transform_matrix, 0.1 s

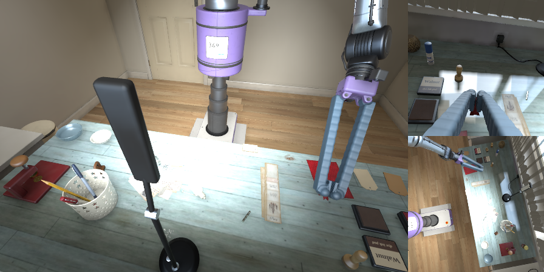R 884 452 91, 71 -13 -69, -12 -99 5, 1. Camera 1241 191 556, -71 -18 -68, -23 97 -1
matrix: 0.692 -0.124 0.712 0.884 -0.049 -0.991 -0.125 0.452 0.721 0.052 -0.691 0.091; gripper: 0.001

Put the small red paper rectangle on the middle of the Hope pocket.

matrix: 0.759 -0.003 0.651 0.868 0.070 -0.994 -0.086 0.434 0.648 0.110 -0.754 0.102; gripper: 0.003
